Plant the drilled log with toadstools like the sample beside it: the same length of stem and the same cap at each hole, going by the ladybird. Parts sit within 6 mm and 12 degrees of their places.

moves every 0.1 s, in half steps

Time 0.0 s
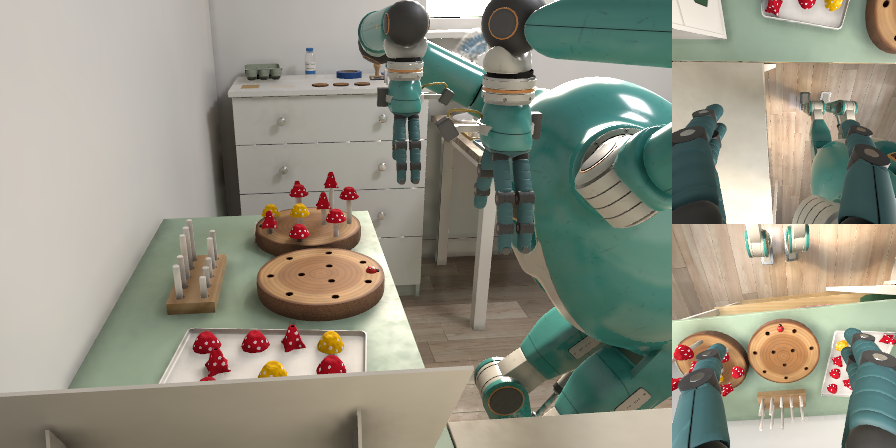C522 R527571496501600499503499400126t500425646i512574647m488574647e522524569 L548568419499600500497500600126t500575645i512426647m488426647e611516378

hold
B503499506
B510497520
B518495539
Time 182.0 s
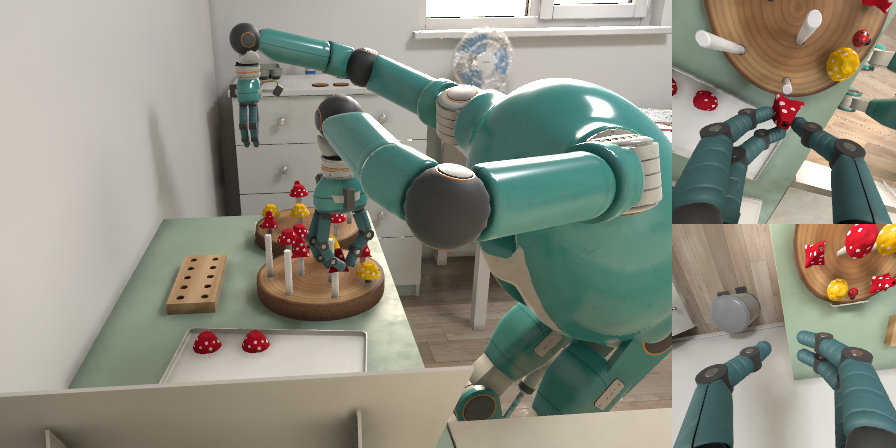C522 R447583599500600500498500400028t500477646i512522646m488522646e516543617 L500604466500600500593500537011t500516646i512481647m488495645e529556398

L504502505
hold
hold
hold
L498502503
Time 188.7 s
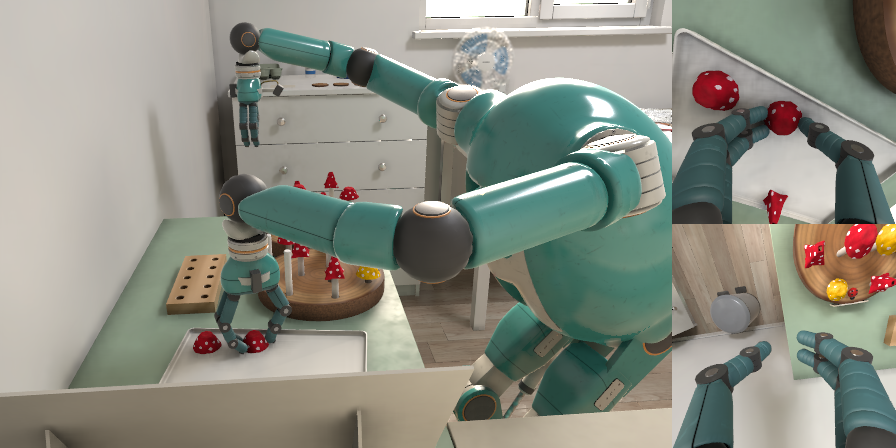C522 R447583599500600500498500400028t500477646i512522646m488522646e516543617 L465629446499600500593501537032t500524646i512474647m488477647e526568403

Lm500505500
L500504500t500497499i500502499m500501500
Lt500494498i500504499m500501499
hold
Lm500502499
hold
L502498501
L502484501
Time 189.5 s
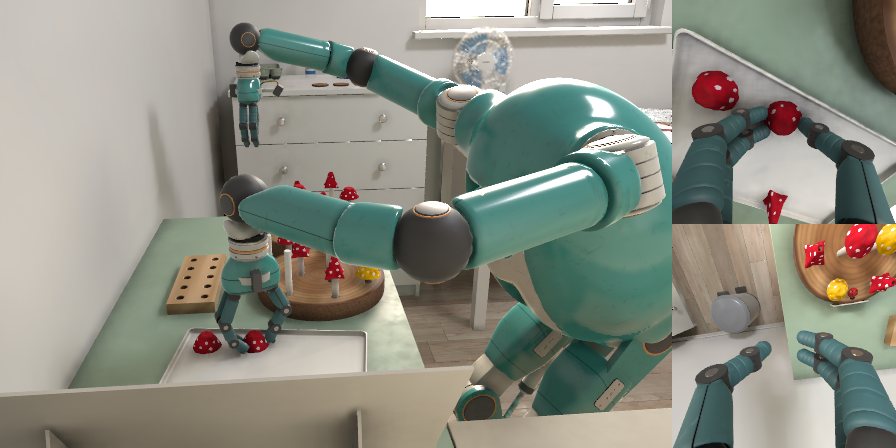C522 R447583599500600500498500400028t500477646i512522646m488522646e516543617 L465628446500600500593500537031t500524645i512474647m488477646e526568403

L507462507
L523434526
L541416546
L557412565
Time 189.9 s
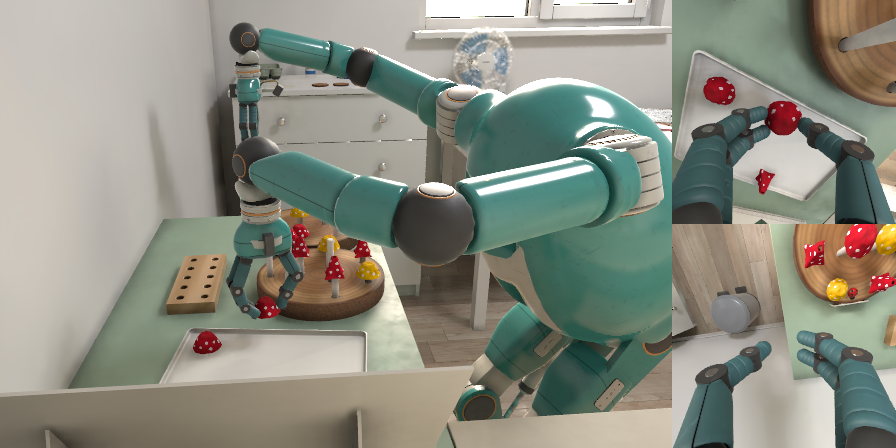C522 R447583599500600500498500400028t500477646i512522646m488522646e516543617 L471614453499600500593501537031t500524645i512474647m488477646e526563402

L570418578
L578428587
L581440591
L579460589e485470536
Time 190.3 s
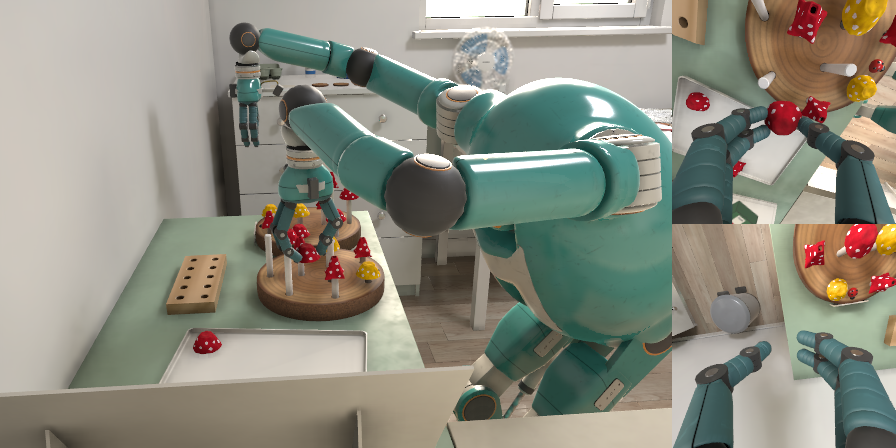C522 R447583599500600500498500400028t500477646i512522646m488522646e516543617 L488599472499600500593501537031t500524645i512474647m488477646e524555406

L570478581e487454540
L552496558e491466530
L532504537500500500500
L514508515
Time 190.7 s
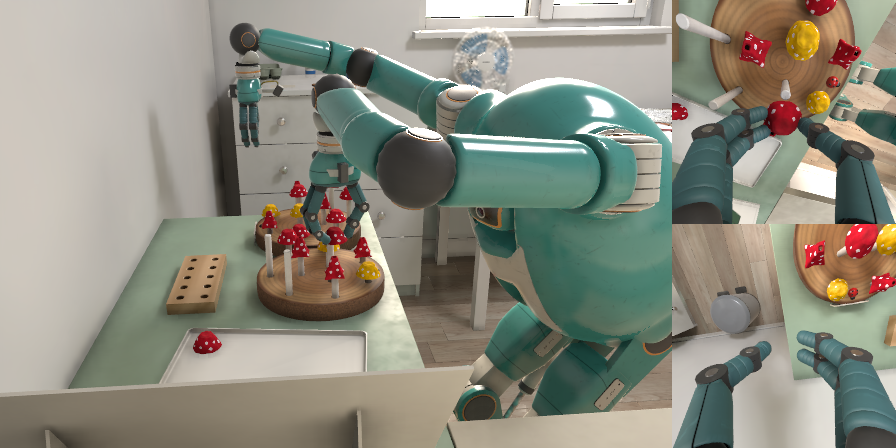C522 R447583599500600500498500400028t500477646i512522646m488522646e516543617 L498598483499600500593501537031t500524645i512474647m488477646e522549413

L502502504
hold
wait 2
L498500503
L497500508
